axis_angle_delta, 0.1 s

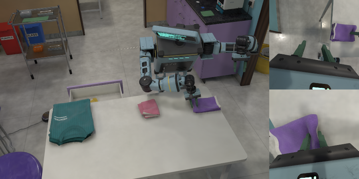R 535 56 822, 21 21 -95, 0 -98 -22, 26. L 424 384 1028, 37 -3 -93, -9 -100 0, 55. Base. Camera 1879 -402 2172, -76 2 -65, 6 100 -5

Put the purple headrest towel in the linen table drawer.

right position: 0.0 0.2 -0.2; gripper: 2.1
left position: 0.0 0.0 0.0; rotation: 0.54 0.49 0.69 0.1
base: 0.0 0.0 0.0
